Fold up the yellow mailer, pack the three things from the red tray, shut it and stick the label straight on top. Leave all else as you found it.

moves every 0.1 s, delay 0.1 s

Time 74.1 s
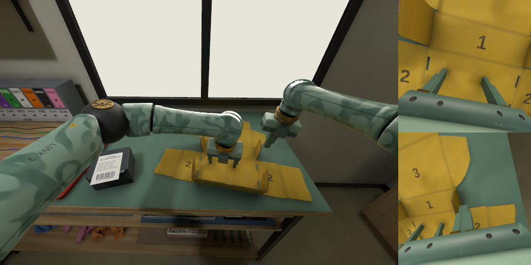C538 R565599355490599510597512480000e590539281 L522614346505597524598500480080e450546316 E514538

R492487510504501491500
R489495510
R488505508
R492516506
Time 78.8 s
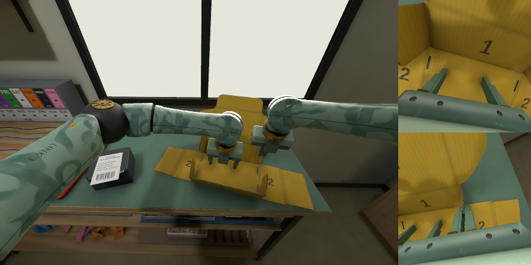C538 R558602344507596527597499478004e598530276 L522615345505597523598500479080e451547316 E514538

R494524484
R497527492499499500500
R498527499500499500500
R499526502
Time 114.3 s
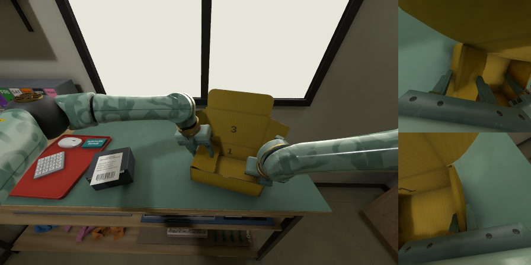C538 R553613331515588546596499471009e598528274 L504603345530595511592474471055e421541314 E514538

L497513502516497509491
L498515502515498507492
L496514503515498504500
L495510503514498502480
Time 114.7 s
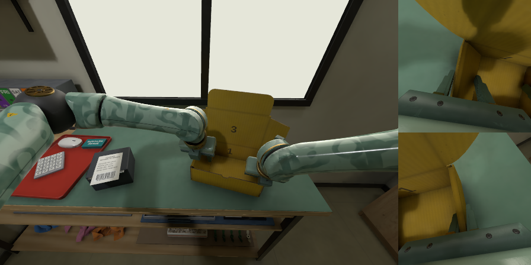C538 R553613331515588546596499471009e598528274 L503608346515593534596494472046e426539315 E514538

L494507502509499500500
L495506501504500500490
L492506502500500500490
L491507502499500501490
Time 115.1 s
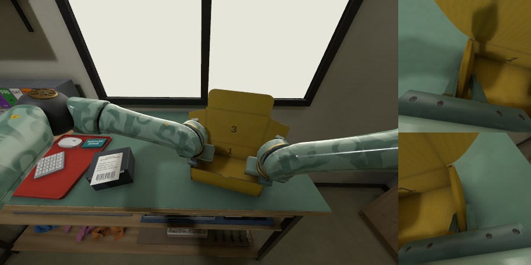C538 R553613331515588545596499471009e598528275 L501609347514586548596499473025e424541315 E514538

L492507502499500503490
L493508502500500504490
L494511502500500504490
L495516502
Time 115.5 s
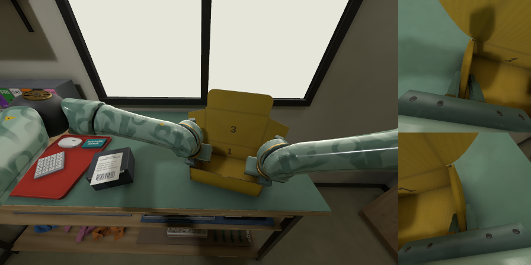C538 R552613331514588545596500471009e598528275 L500609348516586548596497473019e422541314 E514538

L496520502
L496523501498500503493
L497523501
L498521501
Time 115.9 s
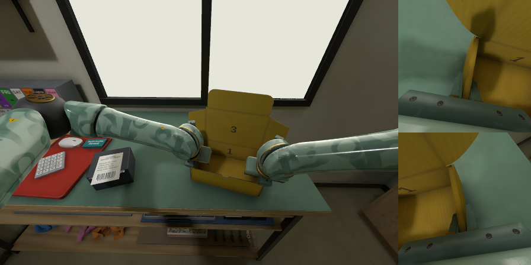C538 R553613331514588545596499471009e598528275 L499612348515586549596499473011e423543315 E514538

L498521501
hold
hold
L498519501499499501500
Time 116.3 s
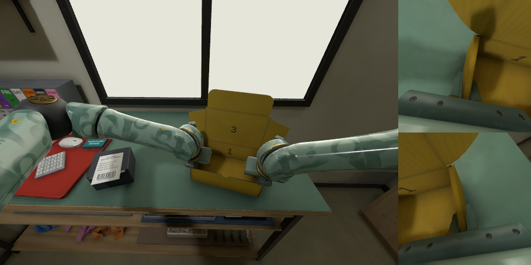C538 R553613331514588545596499471009e598529275 L499613348515586548596499472010e423543315 E514538

hold
hold
L500502502500500500500
hold
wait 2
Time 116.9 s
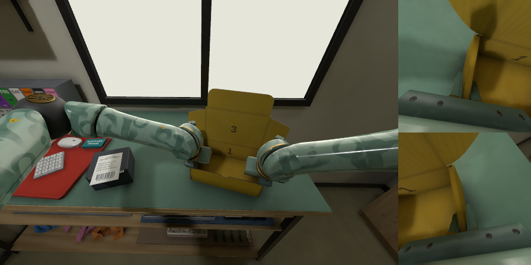C538 R553613330515588545596499471009e598528274 L499612347515587547596499472010e423543314 E514538

L500500500500500500500
hold
hold
L501500501500500499496
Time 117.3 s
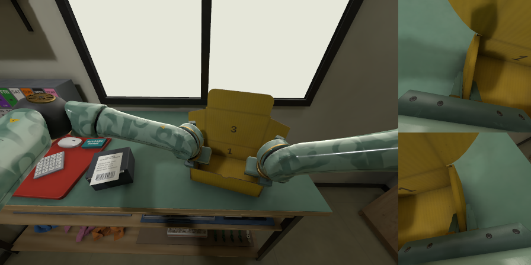C538 R553613331515588546596499471009e598528274 L499612347514587547596500472009e423542314 E514538

L501501501500500499510
L500506501500500499505
L499515501500499500500
L498518501
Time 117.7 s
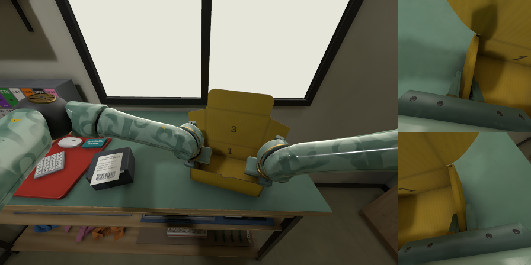C538 R553613331515588546596499471009e598528275 L499613348514587547596499472014e423543314 E514538

L498518502
L498517502
hold
hold
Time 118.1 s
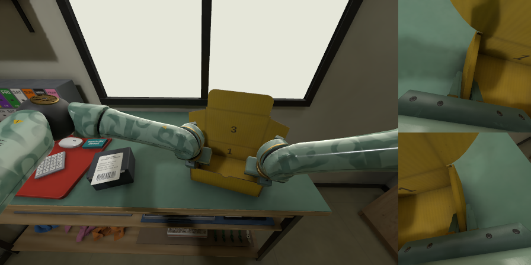C538 R553613331515588545596499471009e598528275 L499614348513588545596499473014e423543315 E514538

hold
hold
hold
hold
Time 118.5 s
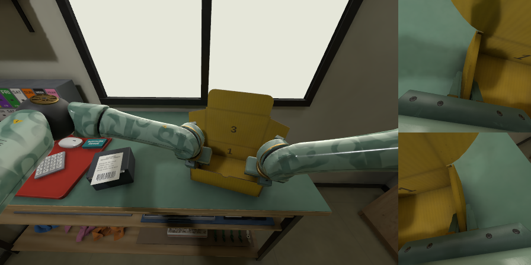C538 R553613331514588545596499471009e598528275 L499614348513589544596499473014e423543315 E514538

R500500502 L499506502504500500486
R500497501503499499500 L500498500504499500500
R502493499503497499500 L503492494505497499500
R504491496502495499500 L504488488504495499500
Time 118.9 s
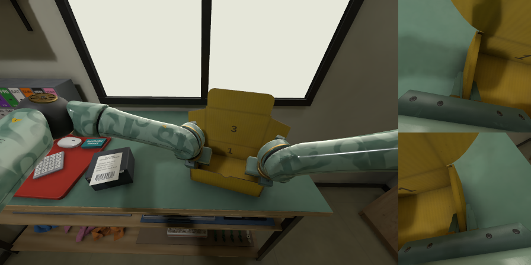C538 R553612330515587547596499472009e599527273 L499613346512588546596500474009e423542314 E514538

R503494496 L503491489
R500499498500499500500
hold
L501499499
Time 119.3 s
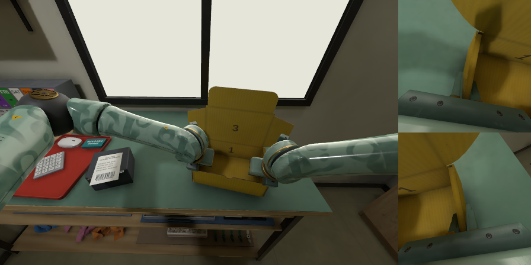C538 R554610330513586549597499475009e601527272 L499610343510587548597501478009e425541314 E514538

hold
B502501502
B505502507
R498501501499500500500 B508503513
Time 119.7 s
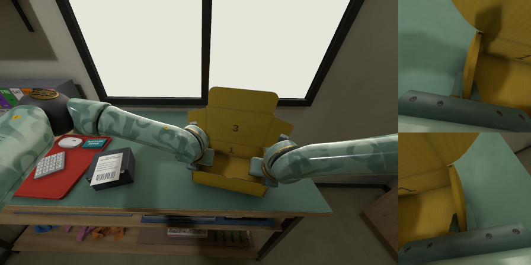C538 R554610330513586549597500476009e602527271 L499610343510587548597501478009e425541315 E514538

B512504518
B515506521
B516507524
L501499500 B517507527
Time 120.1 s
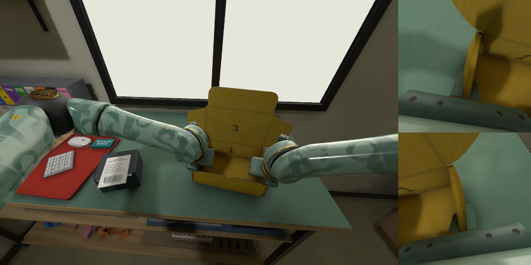C538 R554610330513586549597500476009e602527270 L499610343510587548598501478009e426541314 E514538

B519507528
R499500499 B519507528
B519507528
B517507526
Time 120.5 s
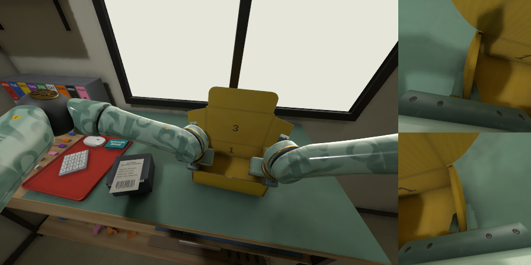C538 R554610330513586549597499476009e602527269 L499611343510587548597501478009e426541314 E514538

B516506523
B513505520
B510504515
B507503510
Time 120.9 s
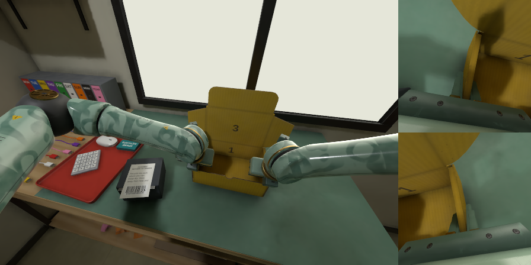C538 R554610330513586549597499476009e602527270 L499611343510587548597501478009e426541314 E514538

B503501505
hold
hold
hold
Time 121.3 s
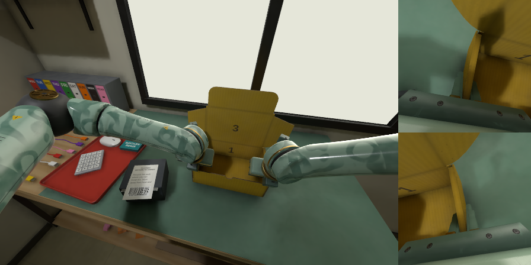C538 R554610330513586549597499476009e601527272 L499610343510587548597501478009e425541314 E514538

hold
R499502501 L501500501
R499504502 L502502502
R500505502 L502503503
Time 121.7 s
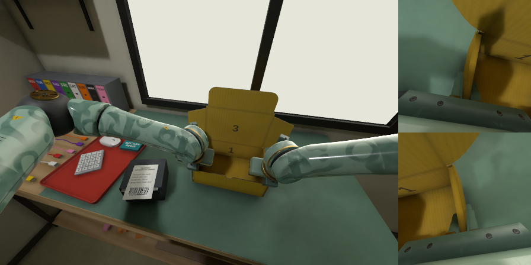C538 R554611330513586549597500476009e602527272 L499611344510587548597501478009e425541314 E514538

R500505502499500500521 L502503503501500499521
hold
hold
hold
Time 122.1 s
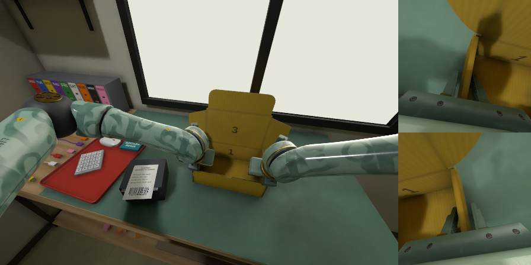C538 R554612331513586549597500476030e601528272 L500612345511587549597500477030e426542315 E514538

R500498499499500500500 L499497499499500500500
R500484497493499501500 L499482496493500501500
R499466493487499503500 L498465493487500502500
R499456491484499504500 L496457492485500503500
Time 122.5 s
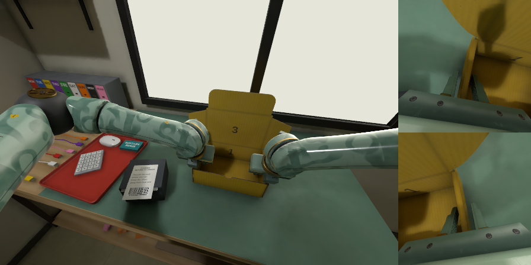C538 R554607330511590542597499476030e601526271 L500607344510590542597499478030e425540314 E514538

R502456490483497504500 L493457491484500504540
R507463491488491504500 L487466494486499504540
R513470491494485504500 L480476497490497502540
R519477493499478503500 L474487500494496501519
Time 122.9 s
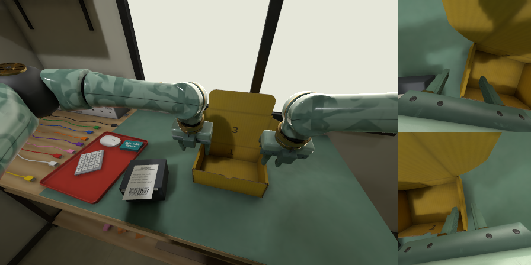C538 R556590326502597524599501486030e604517266 L496591341506597523598499479070e423528313 E514538

R523482494503473503500 L469494502496495501500
R524486495505472503500 L467498503497494500500
R524487497505471503500 L466498504498494500500
R520487499505473503500 L462499504498494500500
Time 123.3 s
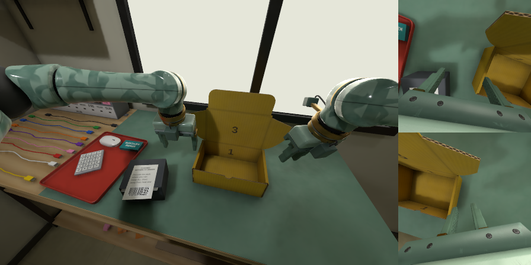C538 R566583324487596527596506526030e617521255 L482589342504598518599498487089e413527309 E514538

R517488501505475502500 L458501504498493500500
R514490505504477502500 L453503505497492501500
R511492508504479502500 L449505505497491501500
R508493510504481502500 L446507505497491500500
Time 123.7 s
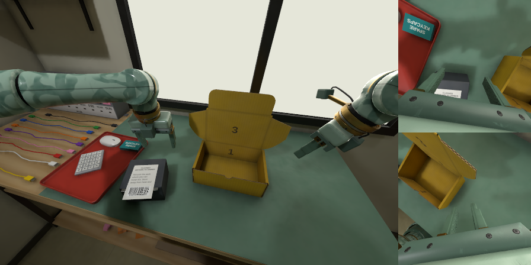C538 R573578325474593525580506559030e623527249 L463589344503599514600498498089e400529303 E514538

R505494512503483502500 L442507505497491500500
R504494513503483501500 L441507506496490500500
R503494513504483501500 L442508506496490500500
R504494513503484502500 L441508505497490500500
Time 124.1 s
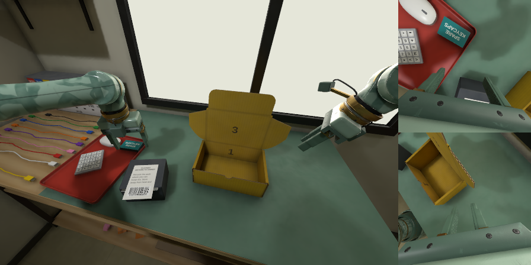C538 R576575331465591522561505579030e623531251 L438593346502600509599497513089e386534293 E514538

R504494513503484502500 L441507505497490501500
R504494513503484502500 L440508506497490501500
R504495514503484502500 L442508506497491500500
R504495514504484502500 L442508506497491500500
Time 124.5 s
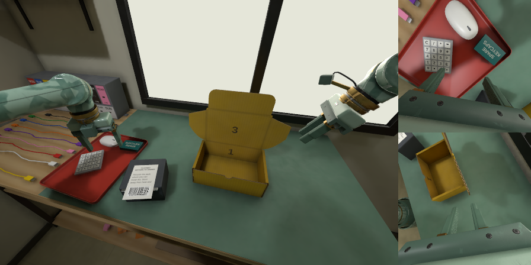C538 R577573336457589516540503592030e619533257 L412597349501600505596498527089e377538284 E514538

R503494513504485501500e485499516 L445507505497491501500
R502496507502490500500 L465504503498494501500
hold
R501500499
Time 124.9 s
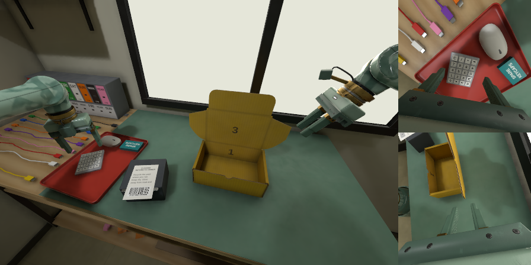C538 R579571341453588511522500598030e613534264 L393600350501600501593499537089e375540280 E514538

hold
hold
hold
R500499499
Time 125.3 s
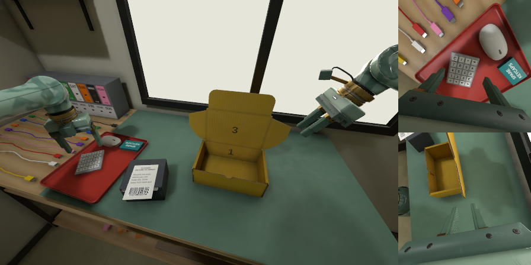C538 R579572341453588511522500597030e613534264 L393600350500600501593499537089e375540280 E514538

R500499498
R499499498
hold
hold
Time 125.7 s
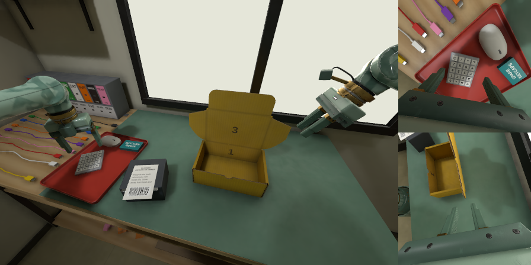C538 R578571341453588511522500597030e613534264 L393599350500600501593500537089e375540280 E514538

hold
L501509494500500500513
L501519488
L501523489
L501521492
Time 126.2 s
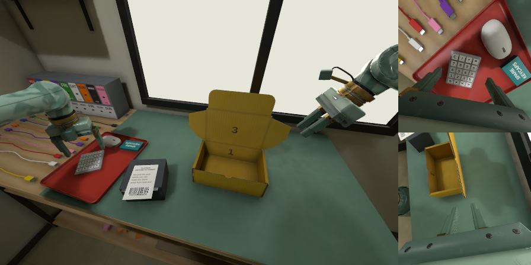C538 R578571341453588511522500597030e613534264 L394604348500600501593500537102e374541278 E514538

L501519496
L500517498
L500512499
L500506499
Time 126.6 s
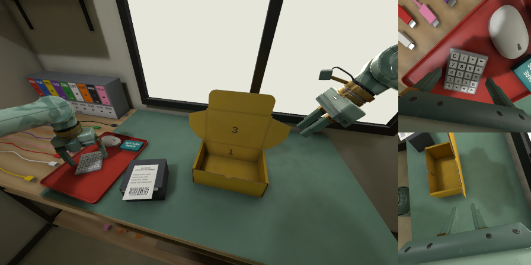C538 R578571341453588511523500597030e613534264 L394613346500600501593500537102e373543278 E514538

L500502500
hold
hold
L500499499500500500497
